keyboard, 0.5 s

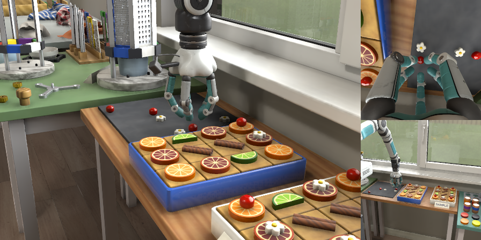R 26 343 972, 0 100 0, 33 0 94, 32, tips 0 -24 146, 23 -7 146, 14 20 146, -15 19 147, -23 -8 147. Base. Camera 400, 0 35 94, 100 1 0

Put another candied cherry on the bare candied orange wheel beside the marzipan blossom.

> a1 f29 s1 x3 thumb 0 2 0 index -2 0 0 middle -2 -2 0 ring 2 -2 0 little 4 1 0
